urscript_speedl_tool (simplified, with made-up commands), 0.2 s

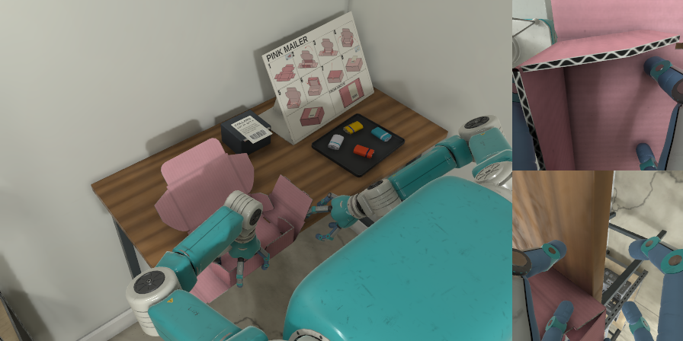R 166 1011 846, -60 74 30, -9 31 -95, 75, tips 0 -45 123, 45 0 123, 0 44 123, -44 0 123. L -41 1029 718, -3 100 2, -100 -3 9, 101, tips 0 60 123, 55 0 124, 0 -55 123, -67 0 122. Base. Camera 1841, 0 70 72, 100 1 0

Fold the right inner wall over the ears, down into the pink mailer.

right: speedl(in_tool([-0.096, 0.023, -0.037, 0.00, 0.00, 0.00]), a=5)
right: rq_move(102)
right: set_thumb([0.000, 0.000, 0.000])
right: set_index([0.000, 0.000, 0.000])
right: set_middle([0.000, 0.000, 0.000])
right: set_ring([0.000, 0.000, 0.000])
left: speedl(in_tool([0.000, 0.000, 0.000, 0.00, 0.00, 0.00]), a=5)
left: rq_move(55)
left: set_thumb([0.000, 0.000, 0.000])
left: set_index([0.000, 0.000, 0.000])
left: set_middle([0.000, 0.000, 0.000])
left: set_ring([0.000, 0.000, 0.000])
set_base([0.000, 0.000, 0.00])
